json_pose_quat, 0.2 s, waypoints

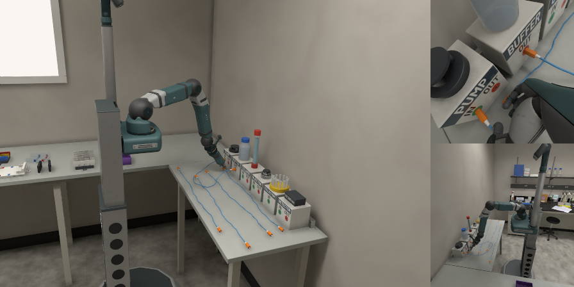R 605 287 54, 37 77 -52, 35 -63 -70, 17, tips 17 24 106, 17 70 107, 6 43 74. Camera -189 -1581 897, 35 87 -34, 93 -36 4
{"arm": {"position": [0.605, 0.287, 0.054], "rotation": [0.424, -0.867, -0.079, -0.250], "gripper": 0.017, "thumb": [0.017, 0.024, 0.106], "index": [0.017, 0.070, 0.107], "middle": [0.006, 0.043, 0.074]}}

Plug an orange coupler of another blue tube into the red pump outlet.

{"arm": {"position": [0.600, 0.282, 0.054], "rotation": [0.402, -0.868, -0.155, -0.248], "gripper": 0.042, "thumb": [0.016, 0.006, 0.121], "index": [0.015, 0.090, 0.125]}}
